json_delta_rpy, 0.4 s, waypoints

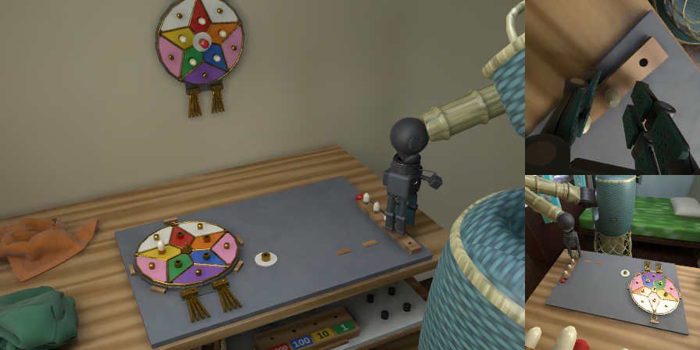R 524 -257 844, -1 1 -100, -28 96 1, 38. Camera -221 667 1626, 72 -49 -49, -58 -81 -3

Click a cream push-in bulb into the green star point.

{"arm": {"position": {"x": -0.1, "y": -0.1, "z": -6.0}, "rotation": {"roll": 0.0, "pitch": -0.6, "yaw": 0.0}}}
